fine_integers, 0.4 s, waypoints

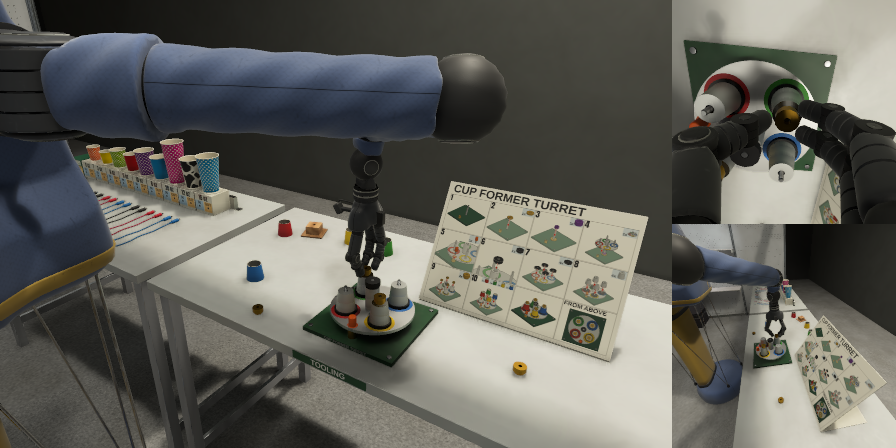R 662 -391 126, 0 0 -100, 100 3 0, 26, tips 0 -25 176, 15 24 178, -15 24 177. Base. Camera -248 -944 710, 75 53 -40, 57 -82 -2
66203,-39132,12583,-21891,-22512,53,2610,0,-2459,17610,1517,2422,17791,-1517,2380,17713,0,0,0

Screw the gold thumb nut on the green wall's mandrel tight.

66329,-39398,12627,-11670,-29138,41,3128,0,-2668,17627,1517,2613,17814,-1517,2581,17822,-2,0,-3
